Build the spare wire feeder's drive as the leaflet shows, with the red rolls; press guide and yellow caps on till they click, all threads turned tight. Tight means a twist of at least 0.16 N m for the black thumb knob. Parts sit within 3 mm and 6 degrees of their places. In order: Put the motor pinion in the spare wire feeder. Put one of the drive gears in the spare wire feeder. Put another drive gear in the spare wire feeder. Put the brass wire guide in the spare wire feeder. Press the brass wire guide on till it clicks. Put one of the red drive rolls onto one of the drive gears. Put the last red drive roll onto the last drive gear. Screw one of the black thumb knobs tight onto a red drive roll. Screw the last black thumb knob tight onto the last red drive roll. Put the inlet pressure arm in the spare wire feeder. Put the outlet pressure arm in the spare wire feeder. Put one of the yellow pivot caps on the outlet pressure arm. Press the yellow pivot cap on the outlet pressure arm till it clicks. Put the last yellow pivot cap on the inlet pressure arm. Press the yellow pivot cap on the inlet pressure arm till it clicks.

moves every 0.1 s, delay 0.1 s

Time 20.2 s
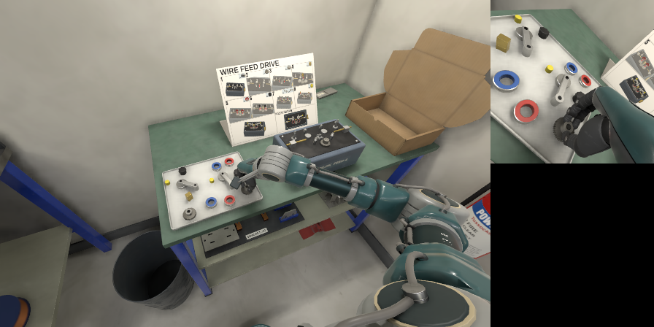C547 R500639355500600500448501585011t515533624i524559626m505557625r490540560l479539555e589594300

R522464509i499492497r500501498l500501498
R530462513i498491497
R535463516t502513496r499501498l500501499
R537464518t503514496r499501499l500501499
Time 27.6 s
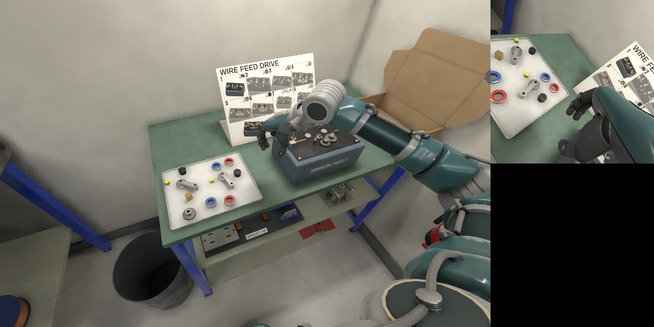C547 R515606362500600500429500571040t515519625i524574625m507574625r490541565l479539559e599575299

R448517473500493500500r500499501
R448518473500493500500
R448519473500494500500
R448520473500494500500
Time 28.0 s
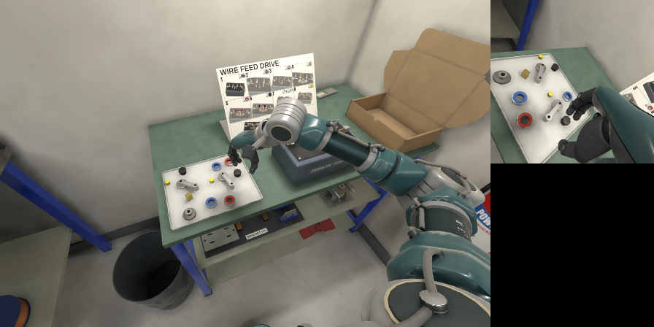C547 R495613351500600500423500564040t515519625i524574625m507574625r490540566l479539559e588585307

R449520473500493501500
R449520474500493501500
R449521474500493500500
R450523475501494500500
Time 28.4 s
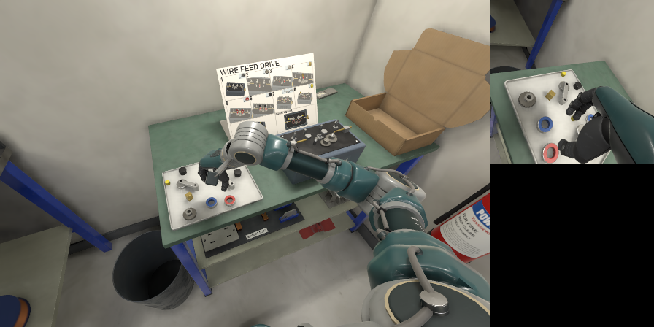C547 R474621341500600500418500557040t515519625i524574625m507574625r490540566l479539559e572595312

R454525476501494500500
R467527482500495500500e476515499
R480525488
R492516495500498501500
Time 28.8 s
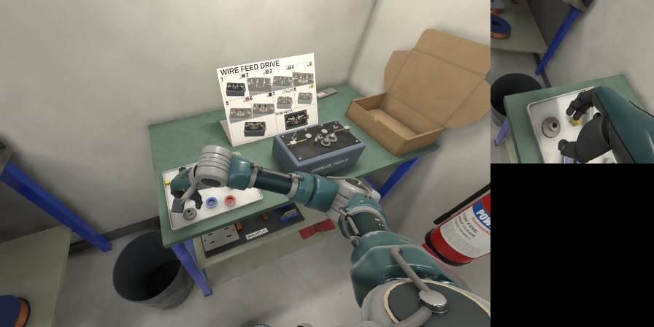C547 R456631333501600500413501549040t515519625i524574625m507574625r490540566l479539559e558603314

hold
hold
hold
hold
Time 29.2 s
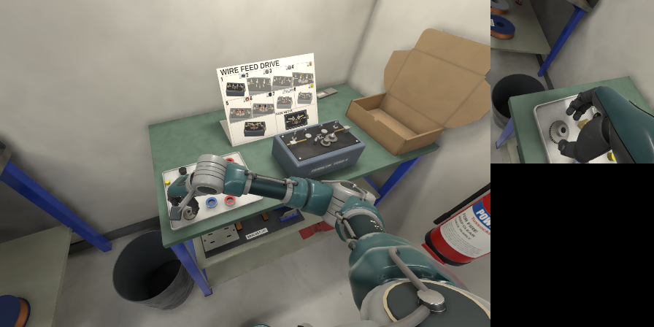C547 R454635332500600500412500548040t515519625i524574625m507574625r490540566l479539559e556605313

hold
hold
R500500499
hold
R500500499
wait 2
R500506498t500507499i500496500m500495500
R500512498
R499513498t500506500i500496500m500495500
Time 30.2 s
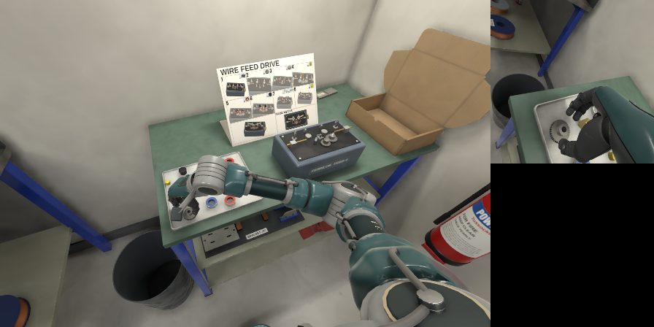C547 R455637332500600499412500548034t515523624i524572625m507571625r490540566l479539559e557605312

R499508499501501500500t500504500i500496500m500495500
R499504499t500503500i500496500m500495500
Rt500504500i500496500m500495500
Rt500504500i500496500m500495500
